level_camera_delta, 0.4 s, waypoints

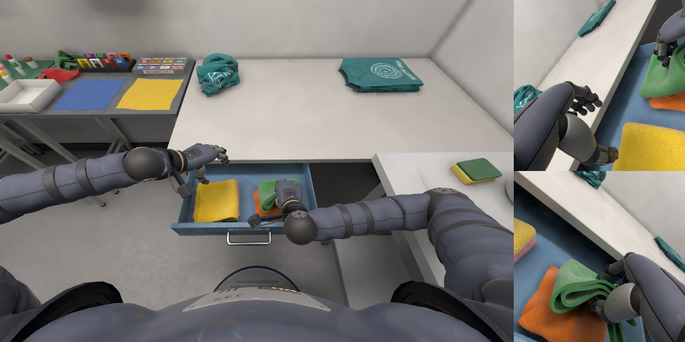R 75 574 281, -1 96 26, -2 -26 96, 8, tips 16 38 123, 21 61 125, 5 61 124, -12 57 122, -27 58 109. L -128 487 328, 14 98 16, -65 21 -73, 68, tips 15 -5 125, 21 -88 125, 4 -88 125, -13 -89 122, -27 -87 110. Base. Head 0 56. Camera 1375, 0 83 56, 100 0 0

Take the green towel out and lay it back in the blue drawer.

R500522483489503499492t500509497i500494498m500498499r500500500l500500500 L500500500500500500501i500501500m500500500r500500500l499496499 B500500500
